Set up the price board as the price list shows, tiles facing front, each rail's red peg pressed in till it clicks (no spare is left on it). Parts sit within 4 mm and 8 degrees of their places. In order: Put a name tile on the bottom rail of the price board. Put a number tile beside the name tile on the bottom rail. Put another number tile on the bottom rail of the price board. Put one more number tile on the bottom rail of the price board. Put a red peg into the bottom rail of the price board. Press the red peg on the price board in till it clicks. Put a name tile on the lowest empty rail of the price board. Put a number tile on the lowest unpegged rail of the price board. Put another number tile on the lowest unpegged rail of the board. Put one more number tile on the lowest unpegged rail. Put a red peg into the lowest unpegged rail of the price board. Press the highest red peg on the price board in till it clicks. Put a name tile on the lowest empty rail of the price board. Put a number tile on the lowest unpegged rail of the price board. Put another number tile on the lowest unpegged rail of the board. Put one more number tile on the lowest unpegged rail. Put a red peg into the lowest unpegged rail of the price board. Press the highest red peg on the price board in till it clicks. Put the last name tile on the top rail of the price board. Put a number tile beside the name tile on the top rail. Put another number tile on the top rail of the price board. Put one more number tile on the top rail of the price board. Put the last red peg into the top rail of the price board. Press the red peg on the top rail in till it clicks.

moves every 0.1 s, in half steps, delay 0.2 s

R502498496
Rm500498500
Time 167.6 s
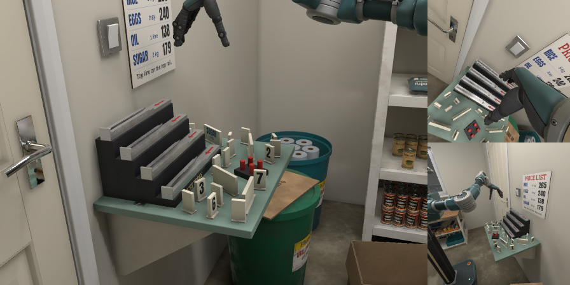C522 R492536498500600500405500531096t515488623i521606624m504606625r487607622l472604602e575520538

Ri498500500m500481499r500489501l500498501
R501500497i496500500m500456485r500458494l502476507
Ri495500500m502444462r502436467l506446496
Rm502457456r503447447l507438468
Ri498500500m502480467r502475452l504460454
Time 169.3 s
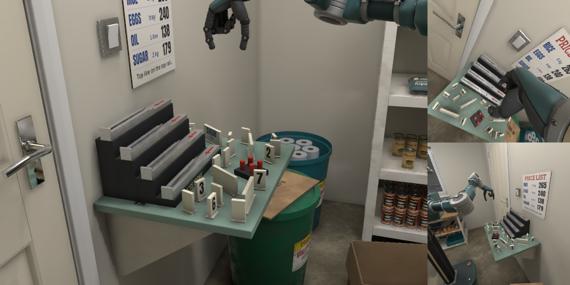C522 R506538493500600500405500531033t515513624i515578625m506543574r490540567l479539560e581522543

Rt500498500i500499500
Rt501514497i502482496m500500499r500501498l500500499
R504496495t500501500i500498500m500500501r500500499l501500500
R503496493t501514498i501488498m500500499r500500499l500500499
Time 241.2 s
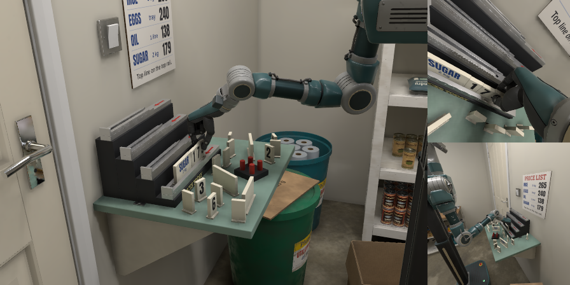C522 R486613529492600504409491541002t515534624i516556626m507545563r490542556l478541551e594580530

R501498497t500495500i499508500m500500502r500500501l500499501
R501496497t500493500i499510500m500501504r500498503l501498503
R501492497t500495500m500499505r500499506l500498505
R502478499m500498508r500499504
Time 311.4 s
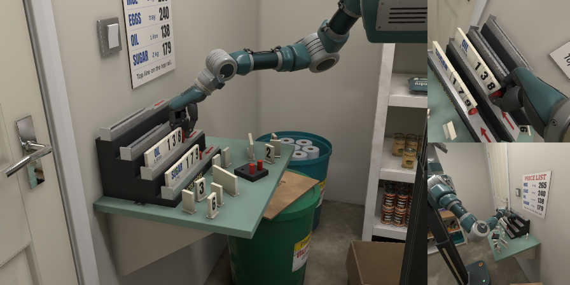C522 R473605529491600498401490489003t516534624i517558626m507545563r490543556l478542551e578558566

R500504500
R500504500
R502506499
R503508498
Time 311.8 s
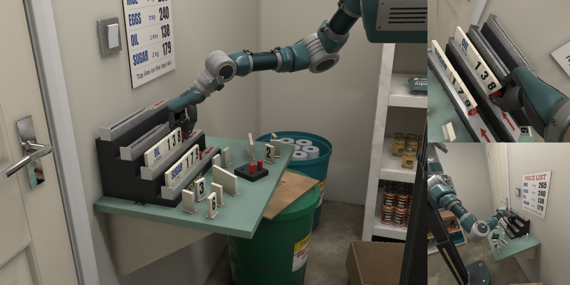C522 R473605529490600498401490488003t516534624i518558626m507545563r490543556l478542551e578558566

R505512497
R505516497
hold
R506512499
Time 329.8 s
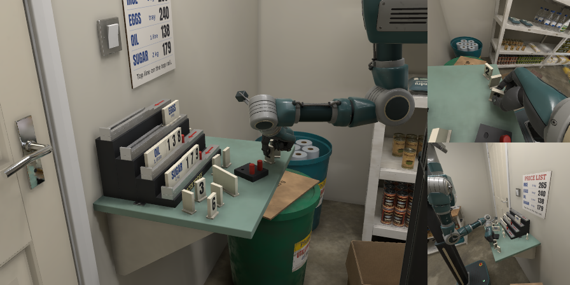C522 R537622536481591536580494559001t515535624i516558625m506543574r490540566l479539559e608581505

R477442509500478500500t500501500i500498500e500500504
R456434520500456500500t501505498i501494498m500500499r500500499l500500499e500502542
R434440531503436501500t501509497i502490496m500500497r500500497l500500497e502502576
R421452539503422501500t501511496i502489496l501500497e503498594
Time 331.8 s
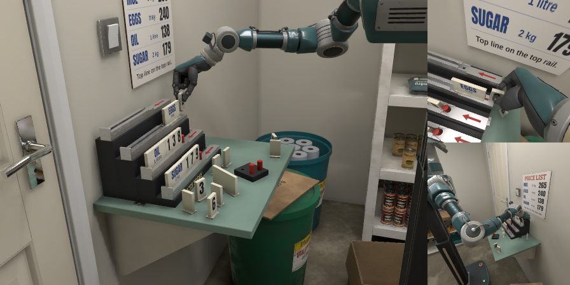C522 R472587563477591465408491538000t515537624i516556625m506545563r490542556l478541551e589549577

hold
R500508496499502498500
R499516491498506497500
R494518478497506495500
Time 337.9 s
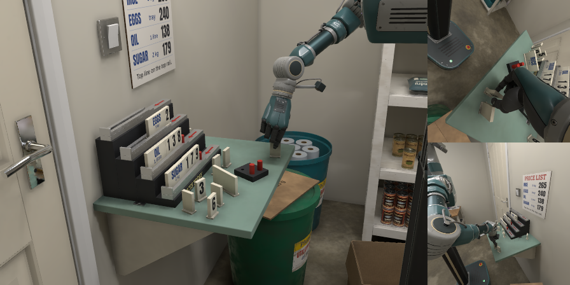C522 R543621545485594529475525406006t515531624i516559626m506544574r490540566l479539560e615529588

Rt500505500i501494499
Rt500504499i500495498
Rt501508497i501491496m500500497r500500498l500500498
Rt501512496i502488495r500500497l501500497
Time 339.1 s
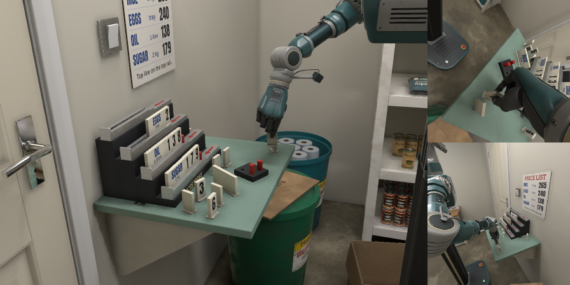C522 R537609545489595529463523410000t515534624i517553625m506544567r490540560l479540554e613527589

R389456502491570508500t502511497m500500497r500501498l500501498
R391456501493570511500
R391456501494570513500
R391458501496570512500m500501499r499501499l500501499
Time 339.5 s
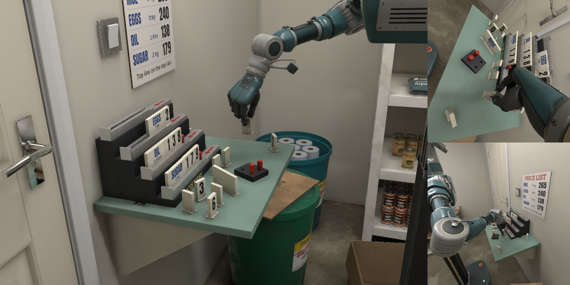C522 R515600546498597525424515436000t515534624i517553625m506544564r490541557l478541552e604539585

R391458501496570512500
R391458501498570513500
R392458500501570513500r500501499
R392458500502570515500
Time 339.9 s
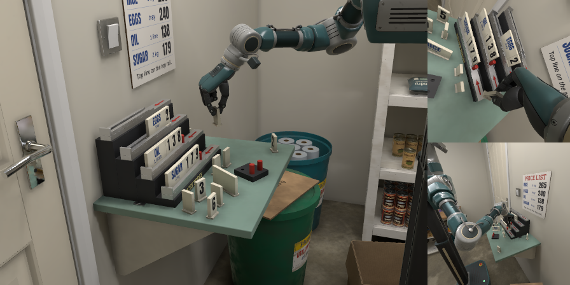C522 R492592547501598520402506480000t515534624i517553626m506545563r490542556l478542551e587552574

R397462500503568512500
R425482499503550510500
R454504498504530507500
R483512499504514502500
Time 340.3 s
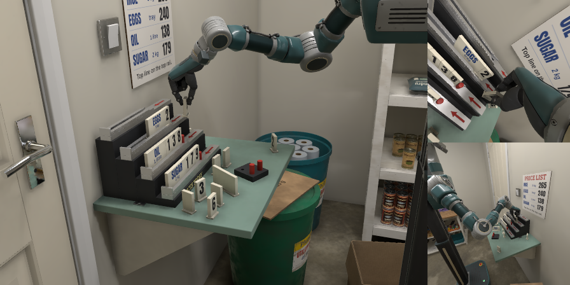C522 R470584547503598519404497528000t515534624i517553626m507545563r490543556l478542551e566558560

hold
hold
hold
hold
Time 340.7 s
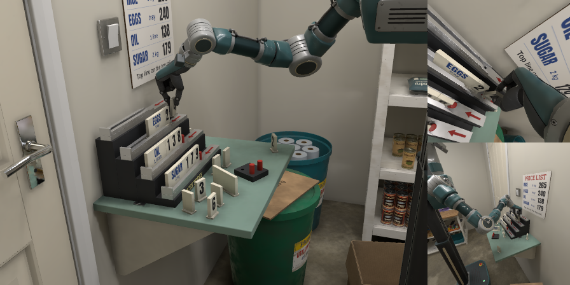C522 R466585547503598520407495536000t515534624i517553626m507545563r490543556l478542551e564558558

R498508497499502498500
R496516493495506496500t503511496i501489496
R490518483494508494500
R486514469495508496500
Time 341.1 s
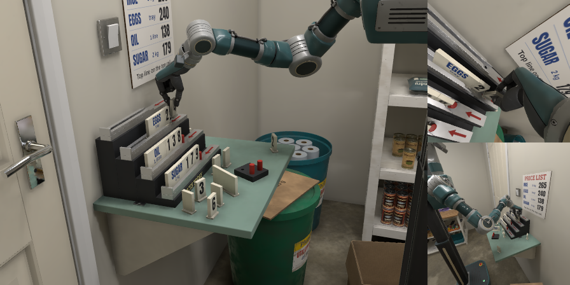C522 R466587547505598519408497538000t515534624i517554626m507545563r490543556l478542551e563559557

R484508458e472498477
R486504454502502499500
R491502466503500498500
R494502478506500499500
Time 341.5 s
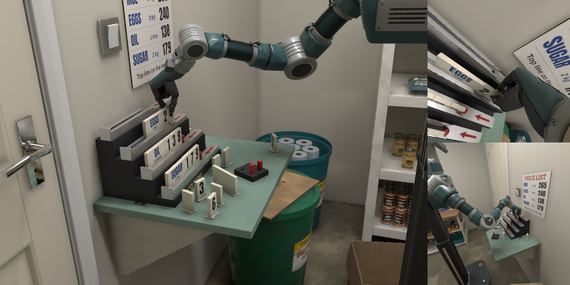C522 R463589540508598517409500541000t516535623i516554626m507545563r490543556l478542551e558559552

R497502488
Rt501509497i502487495
hold
hold
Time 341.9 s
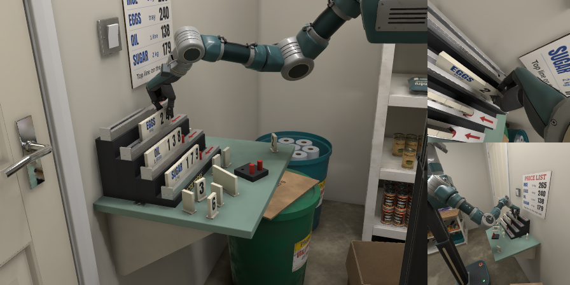C522 R462590537508598520409499541000t516535624i516554626m507545563r490543556l478542551e556559550

Rt500505499i501494498
R501500497t500501500i500501500
Rt500499500
Rt500499500i500502500
Rt500498500i499502500
Rt500498500i499503500
R502496496t500491500i499512500m500498503r500500503l500498503
R502492496t500488500i499515499m500499504r500499504l500499503
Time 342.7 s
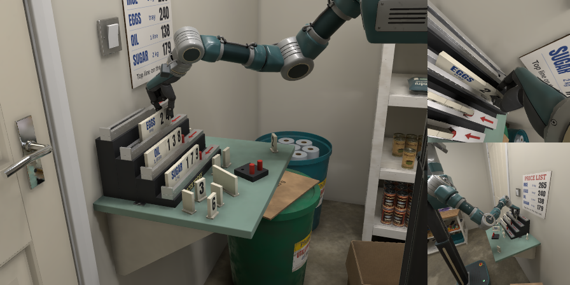C522 R462590537508598519409500541003t516532624i516556626m507545563r490543556l478542551e556559550

R502480499t499490500m500499508r500498507l501498506
R506466494500498500500t500496500i500506500m500501505l500500504
R519456470497494502500m500500503r500500504l500500503
R537454438495488503500t500501500m500500502r500500502l500500502
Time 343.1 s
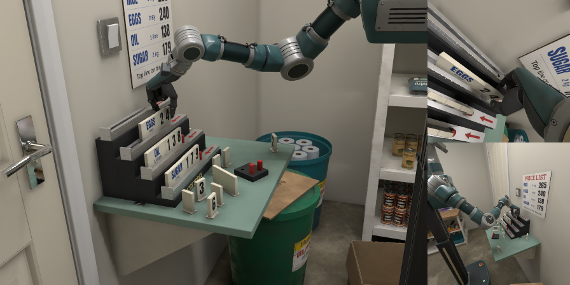C522 R462587537508598519409500541020t515521624i515570625m507544569r490541561l478540555e555558550

R551460415494484506500m500500502r500500502
R558472404492482507500
R561486400491474505500m500500502r500500502l501500501
R561500400490464503500e531520497
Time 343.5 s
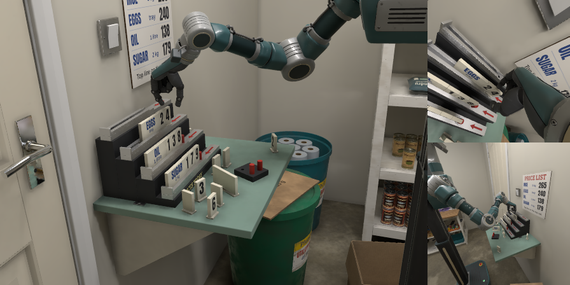C522 R469579524503599517406498533021t516522624i515571626m507544572r490541564l478540558e558561549

R558520404490452503500m500500502e540518508
R557540409490444503500l500499501e550516517
R553560414491434501500
R549570419491428501500
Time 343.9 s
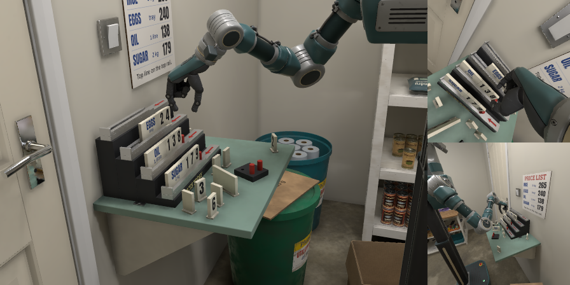C522 R481581504496599510400496506020t515522624i515571626m507544574r490541566l479540559e567566549

R545578424491424501500
R544580426490424499500
R541580433492428498500
R534578440492436498500
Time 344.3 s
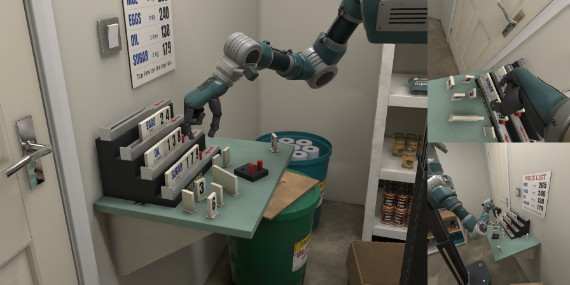C522 R491595488493600502410494457020t515522624i515571626m507544574r490541566l478539560e574566555

R522566459495456499500
R511548479497478499500
R503526493
hold
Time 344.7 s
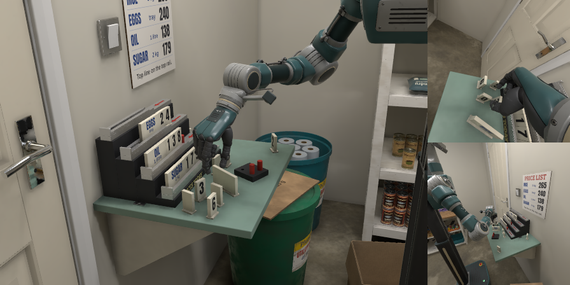C522 R497609477495600496433493426020t515522624i515571626m507544574r490541566l478539560e573564556

hold
hold
hold
R499512498t500504501i500495500
R499528498498498501500
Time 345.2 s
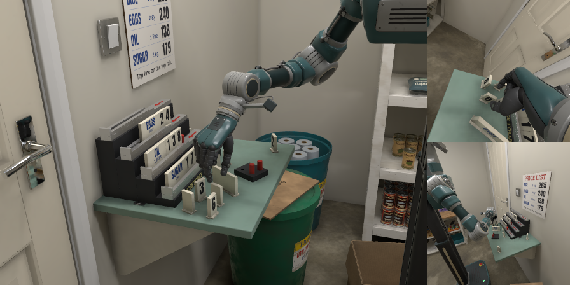C522 R497611477495600495434493426020t515522624i515571626m507544574r490541566l478539560e573565555

R501542497i500494500
R501544497498500501500t500505500i500494500
R501538497t499506500i500494500
R501526497t499506500i500494500
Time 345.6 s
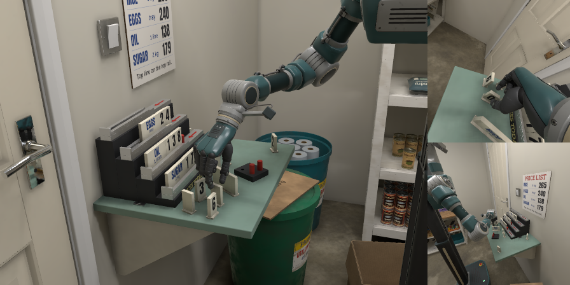C522 R497619477495600494434492425013t516526625i515565626m507544574r490541566l478539560e574566554

R501512497t500505500i501494500
R502504499t500506500i501494500
R502500499t500506500i501494500
Rt500506500i501494500
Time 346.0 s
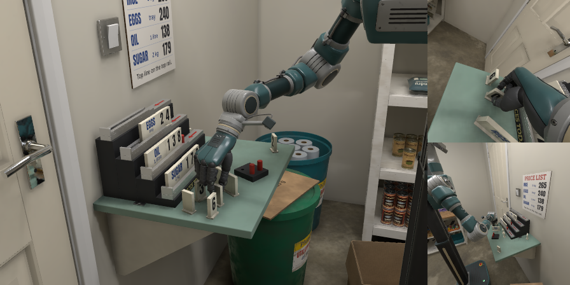C522 R497622477494600494434492425003t515533625i516558626m507544574r490541566l478539560e575567553

Rt500503499i500497499
Rt501507497i501493497m500500499r500500499l501500499
Rt501511496i502488495m500500497r500500497l501500497
R501498497t502515495i502490495
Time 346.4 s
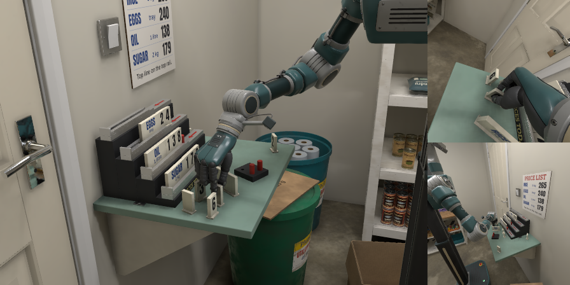C522 R497622477494600494434492425000t515534625i516554626m507544574r490541566l479539559e575567553

R501482497i501492496m500500497r500500497
R501462497t502515495m500500497r500500497l501500497
R499440503501502502500m500500497
R497428511500506500500t502511496i502488495m500500497r500500497
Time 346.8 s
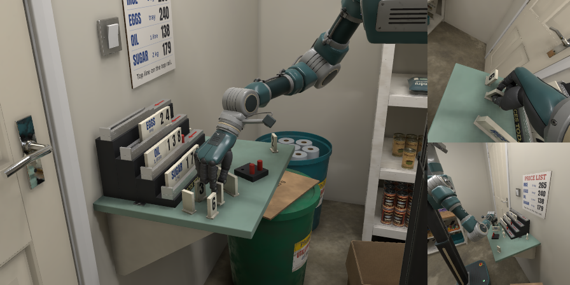C522 R497619477494600494434492425000t515536624i516555626m507544570r490541562l479539556e574566554

R490428537500520500500m500500497r500500497l500500498
R481438565500534500500
R472452589500546500500i502489496m500500497r500501497l500501498
R470460600500550500500
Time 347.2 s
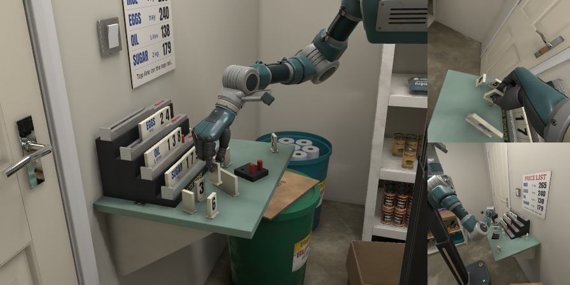C522 R494605484493600495425491435000t515536624i516555625m507544567r490540559l479539553e576563559

R467464604500552500500m500500497l500501499
R467464604501554502500
R467464604501554502500m500501498r499501499l500501499
R466462602501554502500e507488515
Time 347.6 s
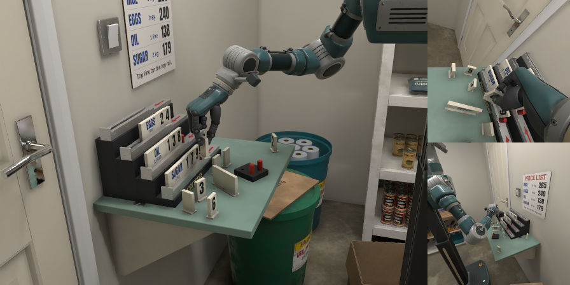C522 R488597506492600497406491466000t515536624i516555625m507544564r490541557l479540552e582562563

R467464604502554499500
R467464604502554499500r500501499l500501500
R466464602501554502500
R464464599501550502500
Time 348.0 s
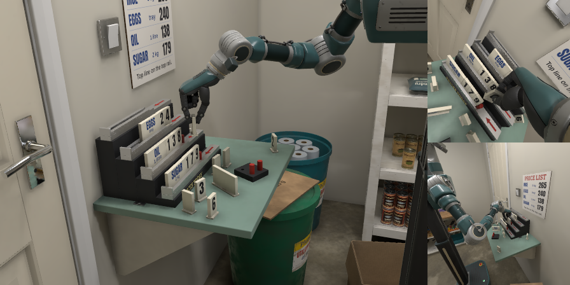C522 R481590528491600500400491504000t515536624i516555625m507545563r490542556l478541551e582560566

R456478581503540501500
R446494558503528501500
R449508531502516499500
R461510512
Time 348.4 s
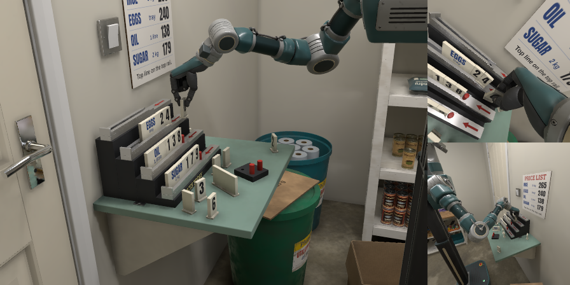C522 R472585546491600503406491533000t515536624i516555625m507545563r490543556l478542551e576559564

R479506501
hold
R502500496
R502500496501500502500
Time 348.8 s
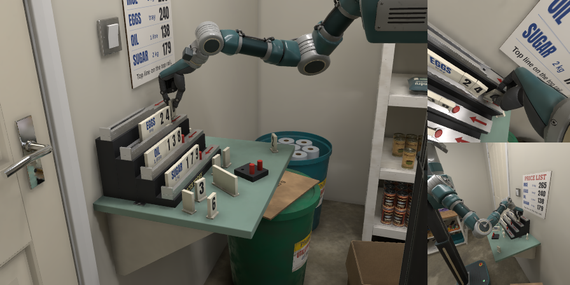C522 R466587548492600503407491535000t515536624i516555625m507545563r490543556l478542551e571559562

hold
hold
R500504493497504499500
R497510488496506498500
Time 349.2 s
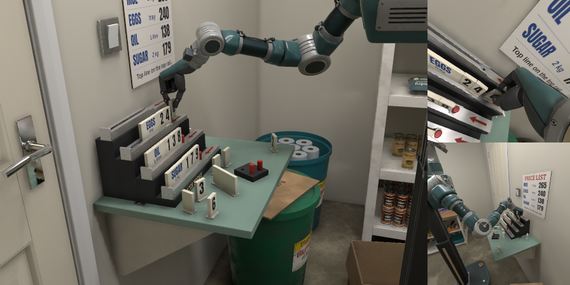C522 R466587548491600504407490535000t515536624i516555625m507545563r490543556l478542551e571559562

R493512476495508496500
R486508466
R486504457
R487502459502500499500
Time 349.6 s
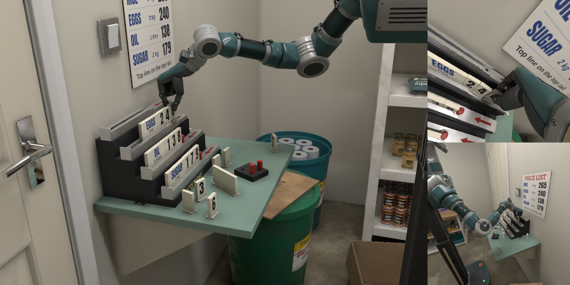C522 R464589544493600501408493540000t515536624i516555625m507545563r490543556l478542551e568560558

R490500469503500498500
R495502480506500499500
hold
hold
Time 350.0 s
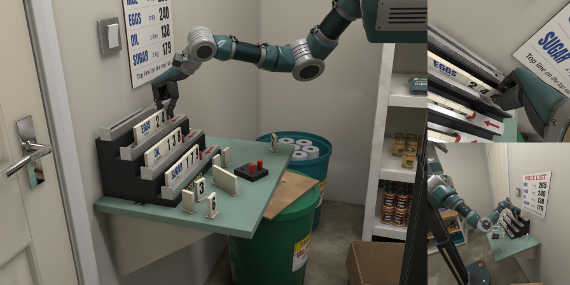C522 R462590538494600503408493539000t515536624i516555625m507545563r490543556l478542551e565561555

hold
R501502497t501506498i501494498
R500502496t499500500i500499500
Rt500499500i500501500
Rt500499500i500502500
Rt501498500i500502500
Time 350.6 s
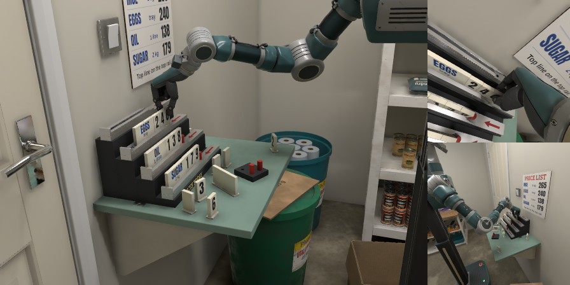C522 R462590537494600504408493539000t515535624i516556626m507545563r490543556l478542551e564561554

R502498496t501497500i500503500
R502494496t501491500i499510500m500499504r500500503l501498502
R502490499t500493500r500499504l500499503
R502478499m500499508r500498507l501498506
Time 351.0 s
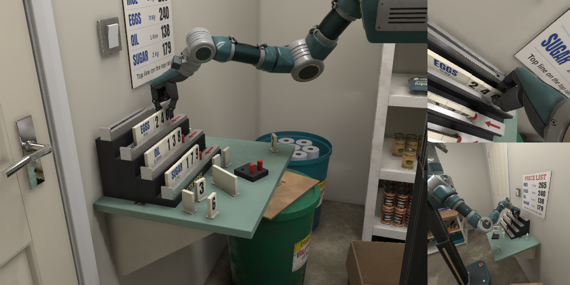C522 R462590537494600504408493539004t515532624i516558626m507545563r490543556l478542551e564561554

R503464501m499500505l500499505e488486512
R503442498m499500504r500500503l500500503e483480515
R510432494m500500502r500500502l500500502
R540456481m500500502r500500502
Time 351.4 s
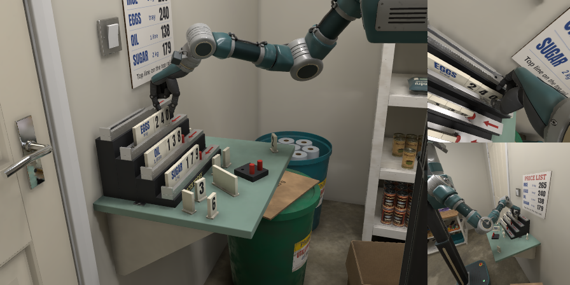C522 R462585538494600504408493539014t515526624i515567626m506544570r490541563l478540557e563559556

R571492466501500502500m500500502l501499502
R592530456501498502500m500500502r500500502
R599548454502498503500m500500502r500499501
R600560453501498502500
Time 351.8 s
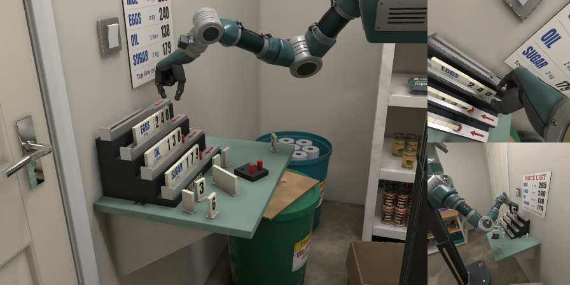C522 R471578533493600504408492539015t515526624i515567626m506544572r490541565l479539559e570562558

R597560452499498503500e589524504
R597560452499498503500e588518503
R597558452502498503500e591514499
R599558451502496503500e590510494
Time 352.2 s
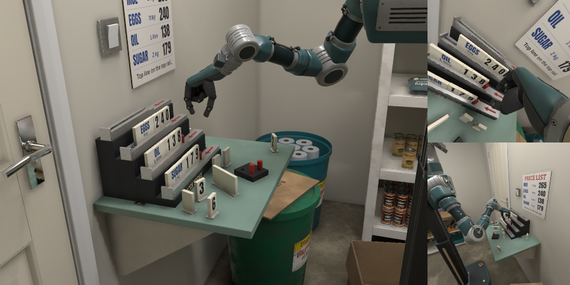C522 R492590524490599504408489538015t515526624i515567626m506544574r490540566l479539559e588567558

R597558452e589504493
R595562456499498503500e586500492
R586560460e578498490
R560556471501498502500e553498491
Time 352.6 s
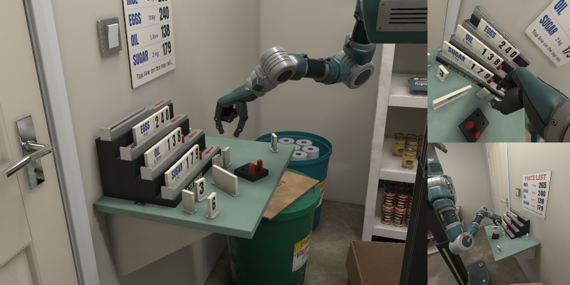C522 R511602515488599505408487536015t515526624i515567626m506544574r490540566l479539559e607569556

R530544484
R509526495
R501510497
hold
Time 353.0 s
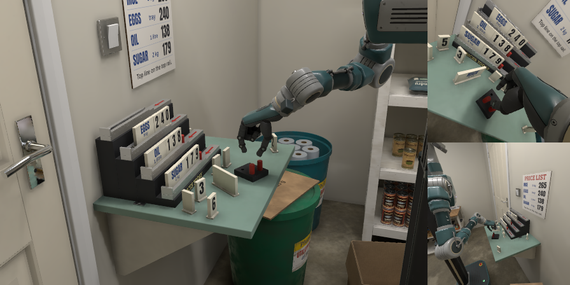C522 R522612510486599505408486535015t515526624i515567626m506544574r490540566l479539559e614569554

hold
hold
R501512497
R499526498
R499540498
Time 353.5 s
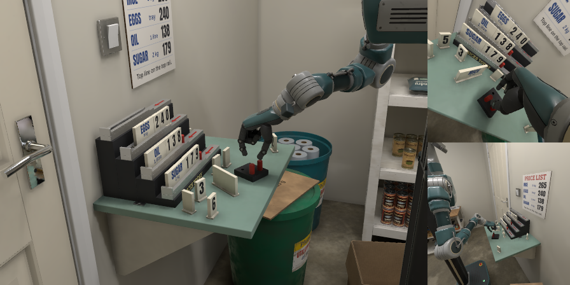C522 R522613510487599505408486535015t515526624i515567626m506544574r490540566l479539559e614569554

R499542498
R501536497
R501526497
hold
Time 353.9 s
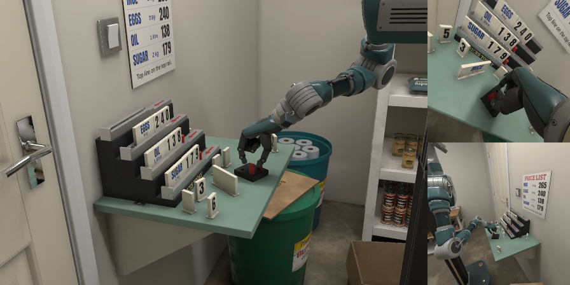C522 R521621510487599505408486535015t515526624i515567626m506544574r490540566l479539559e615570552

R501504497
hold
hold
Rt500503500i500497500
Rt500505500i500494500
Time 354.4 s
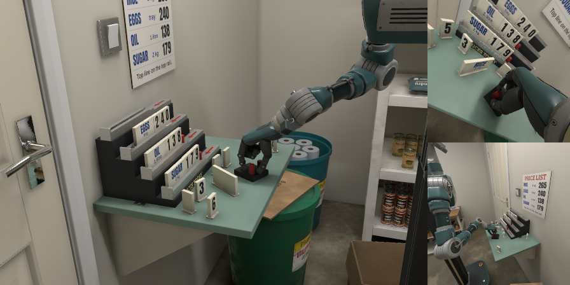C522 R521624510487599505408486535015t515526624i515567626m506544574r490540566l479539559e615570552

hold
Rt500504500i500494500
Rt500504500i501494500
Rt500504500i501494500
Rt499504500i500497500
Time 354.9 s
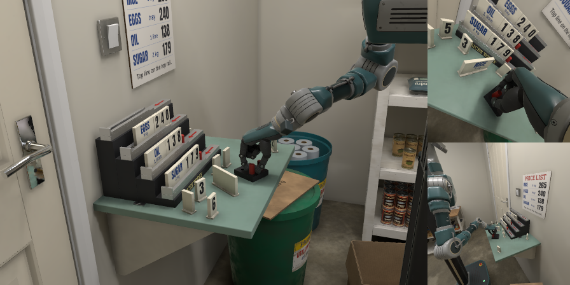C522 R521624510487599505408486535006t515531624i516561626m506544574r490540566l479539559e615570552

Rt500503499i500495498
Rt500507497i501491496m500500498r500501498l500500498
Rt501511496i502487495m500500497r500500497
Ri502489496l501500497
